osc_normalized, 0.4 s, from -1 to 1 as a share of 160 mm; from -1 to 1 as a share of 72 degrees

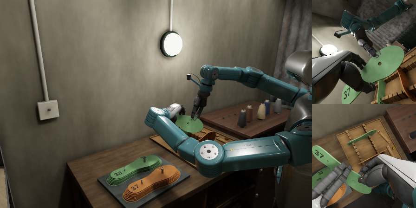R 542 83 237, 7 69 -72, 13 -72 -68, 0, tips 15 41 124, 24 54 125, 6 54 125. L 600 122 221, 12 -67 -73, 3 74 -67, 60, tips 15 -8 125, 24 -85 126, 7 -80 125. Base. Camera 115 996 614, 55 -78 -30, -81 -58 0

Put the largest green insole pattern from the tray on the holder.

[0.000, 0.000, 0.000, 0.000, 0.000, 0.000, 1.00, 0.000, 0.000, 0.000, 0.000, 0.000, 0.000, 0.000, 0.000, 0.000, 0.000, 0.000, 0.000, 0.000, 0.000, 0.000, 0.15, 0.003, -0.084, -0.011, -0.007, 0.054, -0.006, 0.000, 0.052, -0.010, 0.000, 0.000, 0.000]
